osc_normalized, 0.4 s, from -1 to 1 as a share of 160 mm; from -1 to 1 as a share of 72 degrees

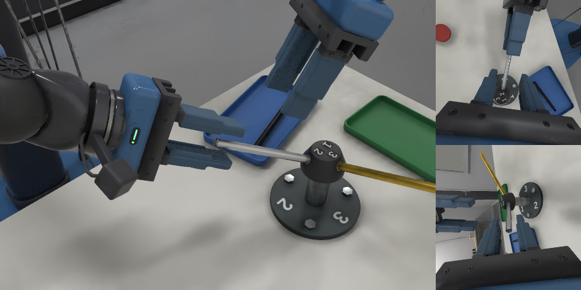R 648 60 139, 41 81 -43, 6 -49 -87, 30. L 676 125 194, -15 -40 -91, -90 44 -4, 40. Camera 929 -185 498, -55 46 -70, 64 77 0

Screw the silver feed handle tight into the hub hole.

[-0.167, -0.341, 0.181, -0.033, -0.070, 0.035, 0.36, -0.001, 0.001, 0.000, 0.000, 0.000, 0.000, 0.15]
